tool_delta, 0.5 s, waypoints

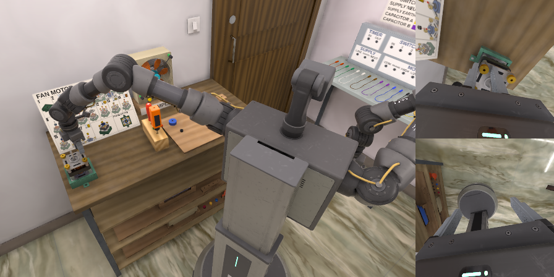R 580 848 727, 0 100 0, 81 0 -58, 110. L -538 816 813, 0 100 1, 71 0 -70, 29. Base. Camera 1762, 2 67 74, 100 -2 0

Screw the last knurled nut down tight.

R500500500500500500500 L500499500500500418500 B500500500
